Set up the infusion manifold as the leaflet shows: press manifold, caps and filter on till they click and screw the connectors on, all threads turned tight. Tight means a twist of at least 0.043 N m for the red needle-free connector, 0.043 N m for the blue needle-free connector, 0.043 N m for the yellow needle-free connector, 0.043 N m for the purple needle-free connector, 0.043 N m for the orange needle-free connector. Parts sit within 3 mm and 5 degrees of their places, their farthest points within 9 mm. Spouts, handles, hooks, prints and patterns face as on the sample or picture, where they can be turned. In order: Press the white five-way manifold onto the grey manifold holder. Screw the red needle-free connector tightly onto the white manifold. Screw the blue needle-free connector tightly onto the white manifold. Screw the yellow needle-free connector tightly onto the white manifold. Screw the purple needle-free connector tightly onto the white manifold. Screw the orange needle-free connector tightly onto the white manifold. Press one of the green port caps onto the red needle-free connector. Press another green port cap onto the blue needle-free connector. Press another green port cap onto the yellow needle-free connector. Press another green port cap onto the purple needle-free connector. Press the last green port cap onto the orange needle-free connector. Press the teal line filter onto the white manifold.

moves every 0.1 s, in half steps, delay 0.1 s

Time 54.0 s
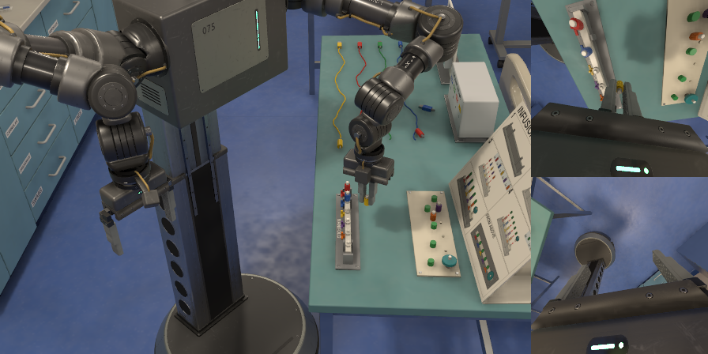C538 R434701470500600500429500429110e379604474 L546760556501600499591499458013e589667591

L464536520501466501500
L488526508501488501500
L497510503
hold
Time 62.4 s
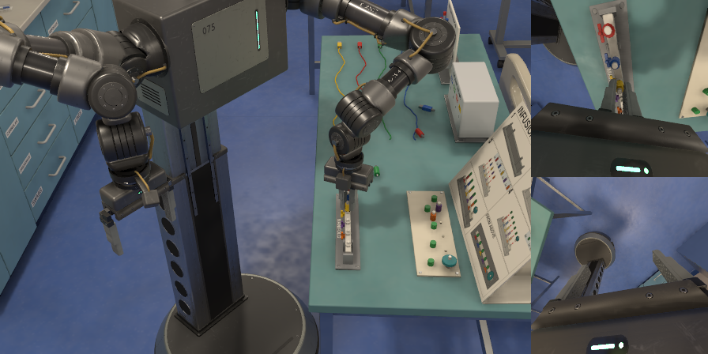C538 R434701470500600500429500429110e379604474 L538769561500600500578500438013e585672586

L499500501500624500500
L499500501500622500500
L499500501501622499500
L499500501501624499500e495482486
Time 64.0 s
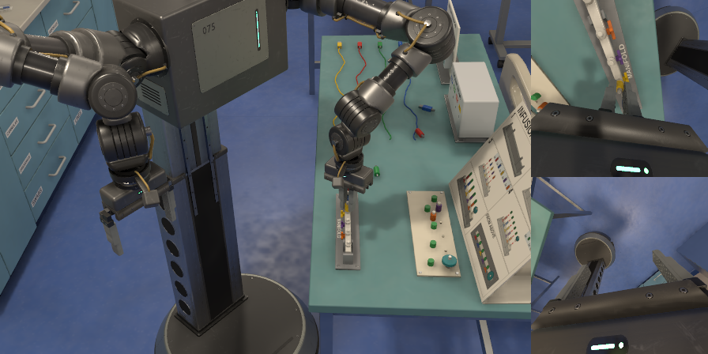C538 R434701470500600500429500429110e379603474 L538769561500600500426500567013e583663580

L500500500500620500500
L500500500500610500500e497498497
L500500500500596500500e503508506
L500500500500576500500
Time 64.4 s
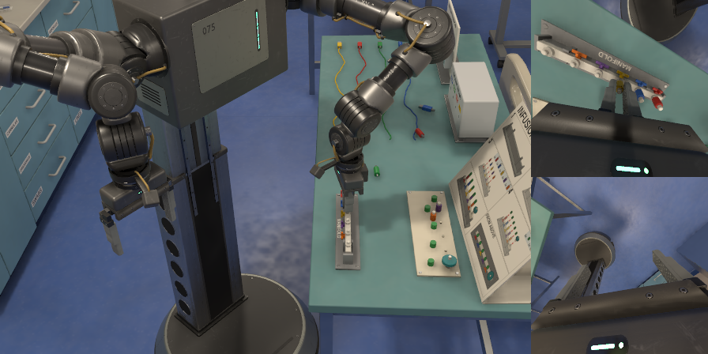C538 R434701470500600500429500429110e379604474 L538769561500600500501500600013e583664581

L500500500500552500500
hold
hold
L500500500500502500500
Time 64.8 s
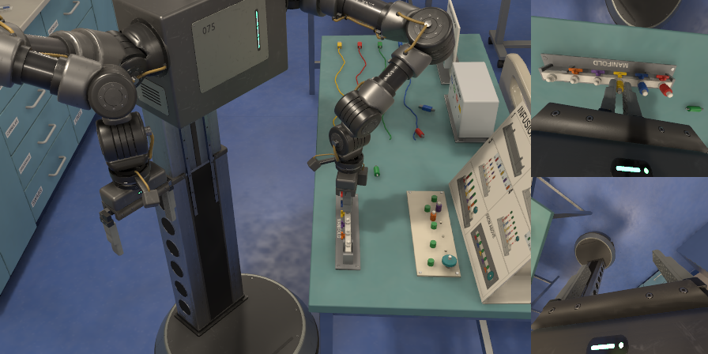C538 R434701470500600500429500429110e379604474 L538769561500600500523500597013e583664581

hold
hold
L500500500500500500512
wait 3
L499496501
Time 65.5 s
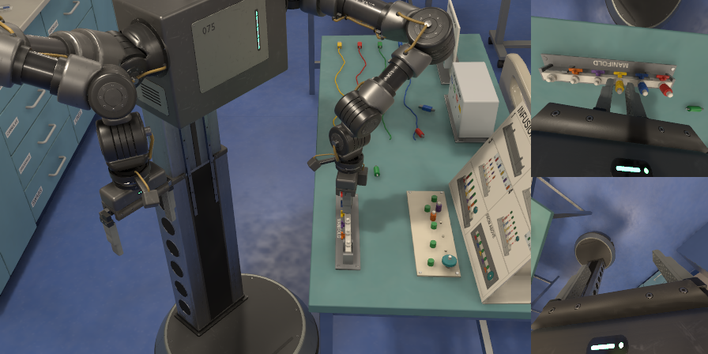C538 R434701470500600500429500429110e379604474 L538769561500600500523500597025e583664581

L499478501
L504460502500496500500
L524454502500478500500
L545460507500452500500
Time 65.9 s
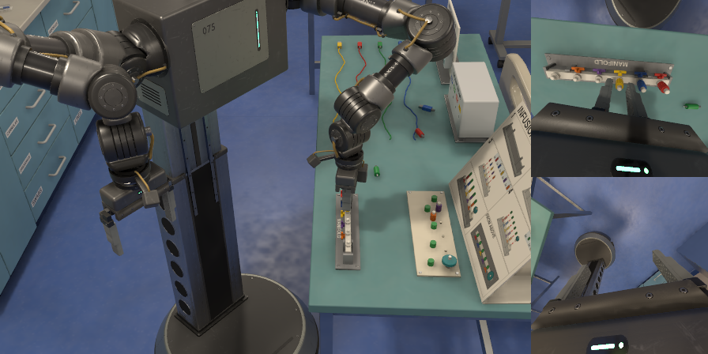C538 R434701470500600500429500429110e379604474 L538765561500600500523500597025e584661581

L562472510500422500500
L569484512500400500500
L570494513500390500500
L569500512500390500500
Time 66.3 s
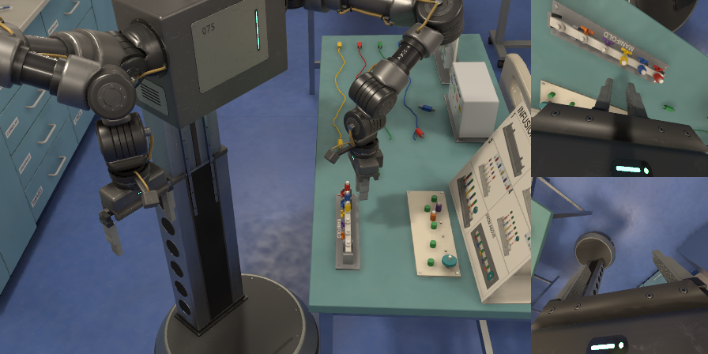C538 R434701470500600500429500429110e379604474 L548759562500600500477500597025e590656590

L569500512500388500500e525502556
L569500509500386500500e524500554
L569498509500388500500e520498550
L570500510500388500500
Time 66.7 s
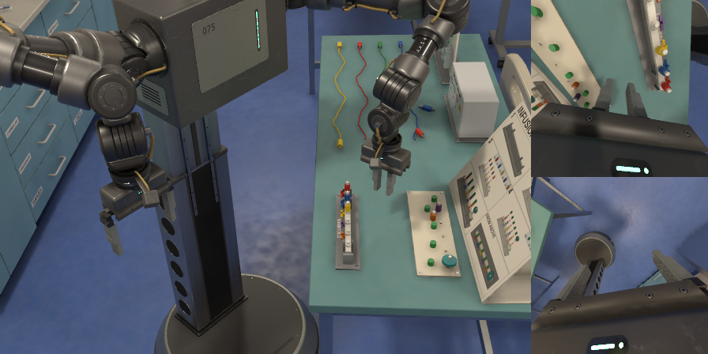C538 R434701470500600500429500429110e379604474 L563759565500600500412500547025e597656604

L570502510500388500500
L570504510500386500500
L570504510500388500500
L569508512501388499500
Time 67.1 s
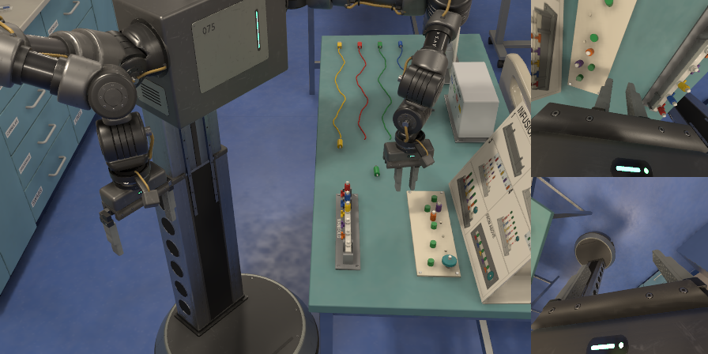C538 R434701470500600500429500429110e379604474 L575760566499600500402499483025e599658612

L568512510501388499500
L565518510500388497500e504520524
L562530510499390499500e502524523
L558538509499398499500
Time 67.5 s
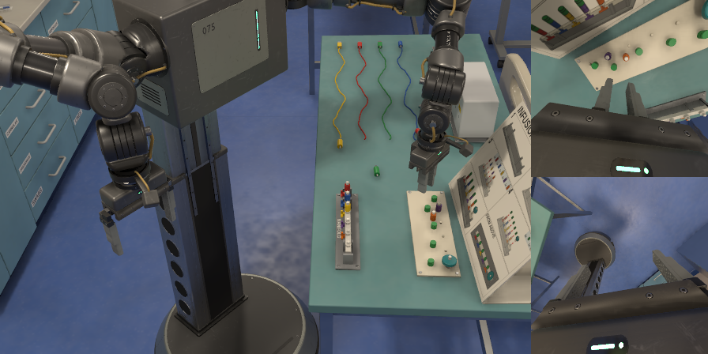C538 R434701470500600500429500429110e379604474 L588762568500600501440500420025e601661618

L541546508500424500500
L524542502500456500500
L508528500500482500500
hold
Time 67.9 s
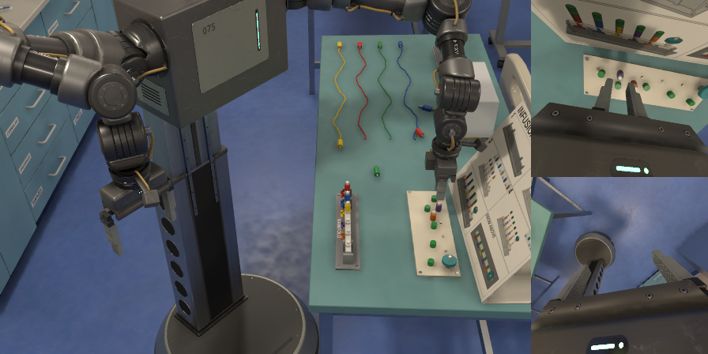C538 R434701470500600500429500429110e379604474 L597771569499600500491500400025e600668620

hold
hold
L500500500
L500510500
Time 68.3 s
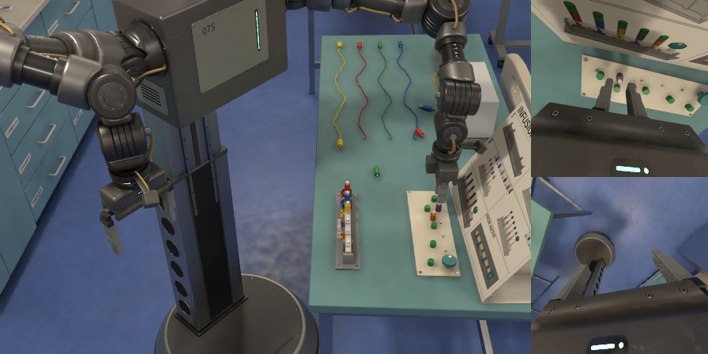C538 R434701470500600500429500429110e379604474 L597771569500600500492500400025e600669620

L500528500
L500540500
L500542500
L501532499
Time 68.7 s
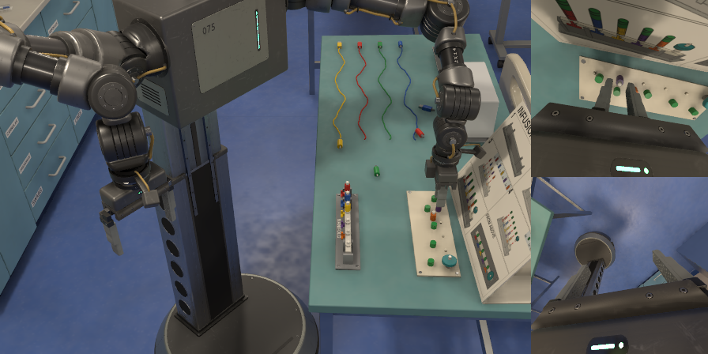C538 R434701470500600500429500429110e379604474 L597776569500600500492500400025e599671619

L499520499
L499508499499500499475
L499502501
hold
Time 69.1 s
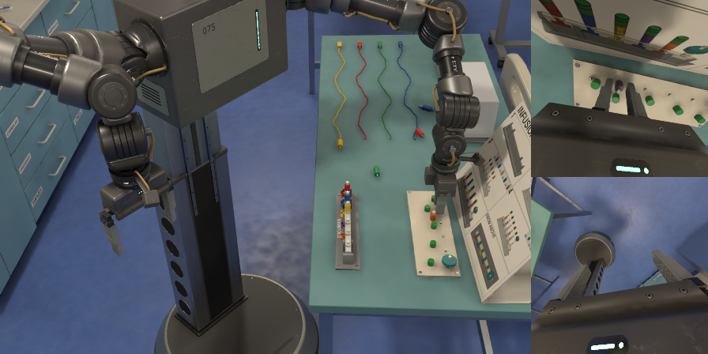C538 R434701470500600500429500429110e379604474 L597780569500600500492500400025e599675618

hold
hold
hold
hold
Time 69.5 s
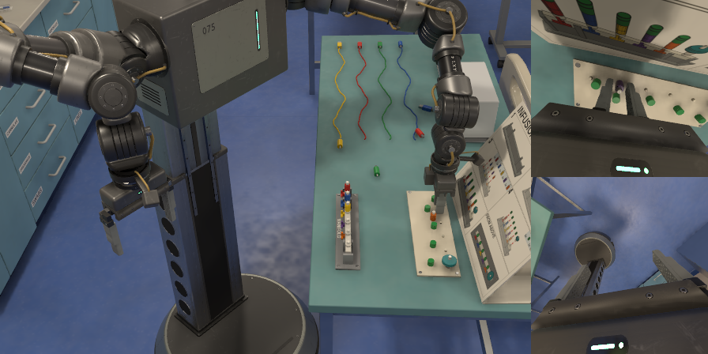C538 R434701470500600500429500429110e379604474 L597780569500600500492500400016e599674619

hold
L500486500
L500462500
L492434497500492500500
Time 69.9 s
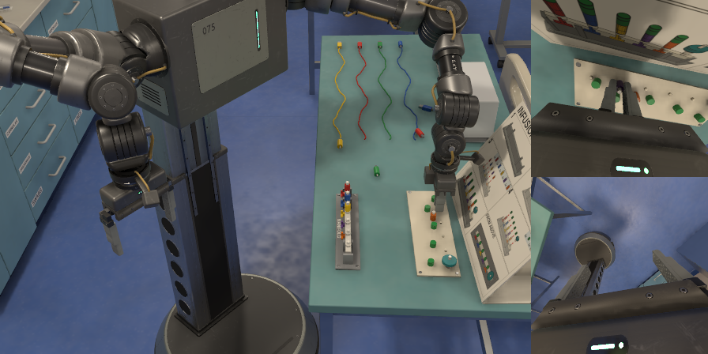C538 R434701470500600500429500429110e379604474 L597777569500600500492500400013e599673619

L476412492500474500500
L448412486501452501500e507454496
L420432477501432501500
L398460468501420501500
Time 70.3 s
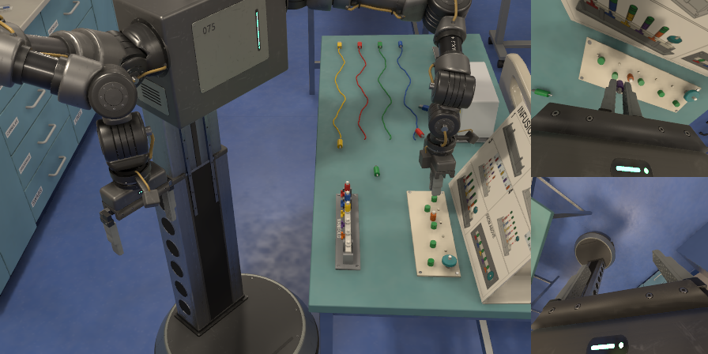C538 R434701471500600500429500429110e379603474 L589762567500600500520500402013e601665619

L385482463500416500500e483500433
L384494461500414500500e478494419
L384498464501414501500e471490409
L382500466500412503500e463496406
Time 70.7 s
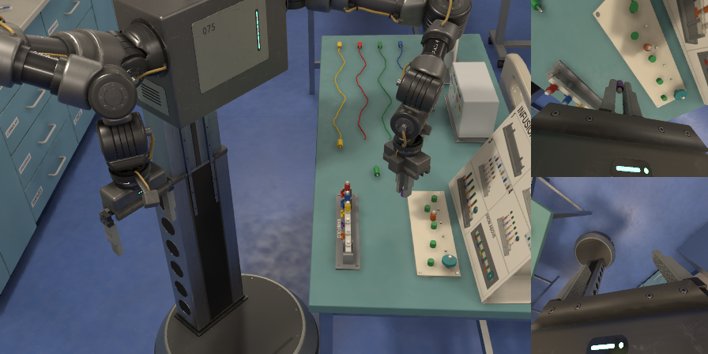C538 R434701470500600500429500429110e379604474 L566759560501600500569500428013e597664605

L382500466500412500500e457496403
L385504466500416500500e450512407
L391512466500422500500e443514408
L412524474500438503500e448512425
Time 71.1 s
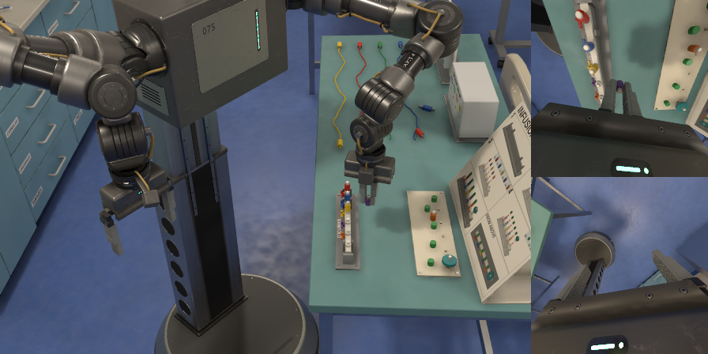C538 R434701470500600500429500429110e379603474 L544760553501600500597499476013e587666587

L445534483499462501500
L478532494499482501500
L494518500
hold
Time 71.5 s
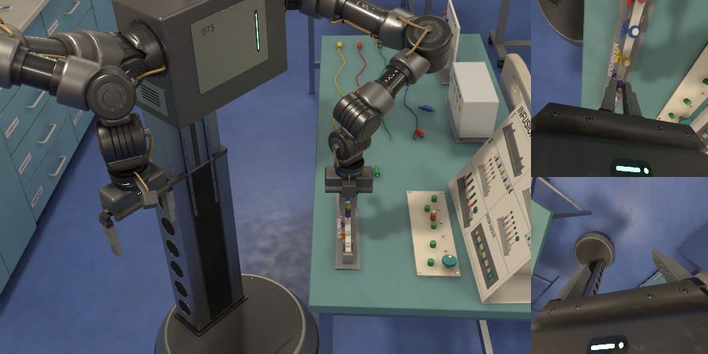C538 R434701470500600500429500429110e379604474 L537766551500600500600500493013e582669581

L500500500
hold
hold
hold
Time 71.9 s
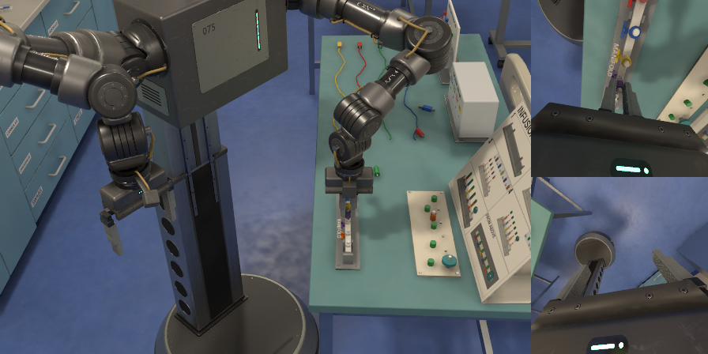C538 R434701470500600500429500429110e379604474 L537766551500600500600500493013e582669581

L501504501
L501508501
L500510500
L500510500
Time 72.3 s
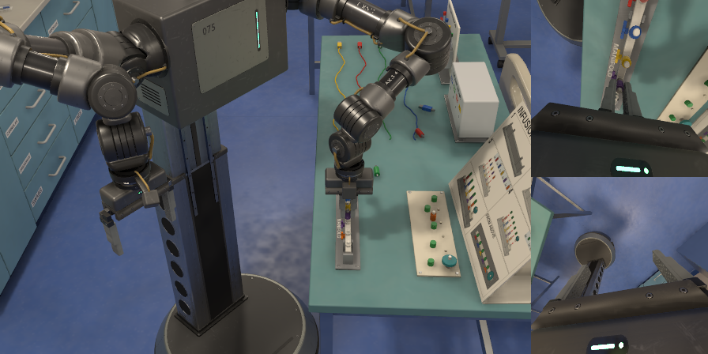C538 R434701470500600500429500429110e379604474 L537767551500600500600500493013e582670581

L500510500
L500508500501508499500
L500504500500544500500
L500504500500586500500e497484491
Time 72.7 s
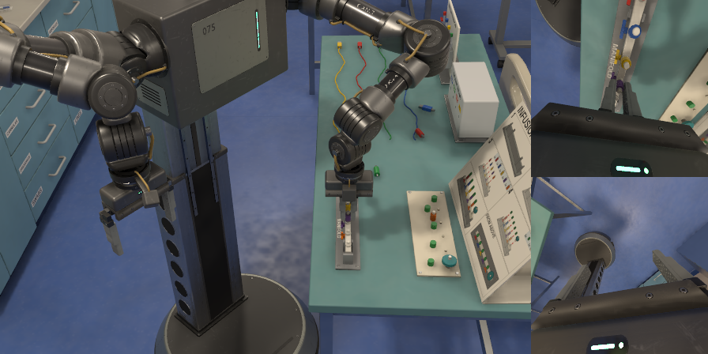C538 R434701470500600500429500429110e379604474 L537768551500600500599500484013e581671580

L499504499500612500500
L499504499500622500500
L500504500500622500500e493480487
L500504500500622500500
